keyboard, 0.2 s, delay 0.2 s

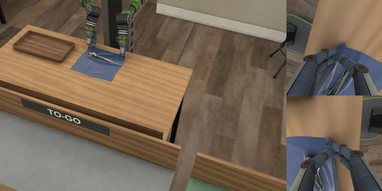R -303 1309 1690, 0 100 1, 37 -1 93, 0, tips 0 -8 147, 12 3 148, -12 3 148. L -86 1309 1605, 0 100 1, -2 1 -100, 0, tips 0 7 145, 12 -4 146, -12 -4 147. Base. Camera 1347, 3 73 68, 100 -4 0

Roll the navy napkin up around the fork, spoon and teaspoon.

-
